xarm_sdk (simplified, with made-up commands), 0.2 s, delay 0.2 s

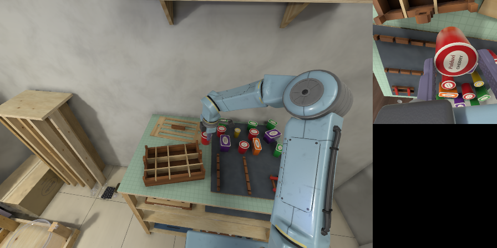R 539 161 186, 0 0 -100, 93 36 0, 52. Camera 22 196 739, 73 10 -68, 13 -99 0
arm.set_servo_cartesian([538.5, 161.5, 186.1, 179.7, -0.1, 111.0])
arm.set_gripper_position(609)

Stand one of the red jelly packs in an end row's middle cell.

arm.set_servo_cartesian([478.8, 207.7, 167.5, 180.0, -0.5, 120.0])
arm.set_gripper_position(576)
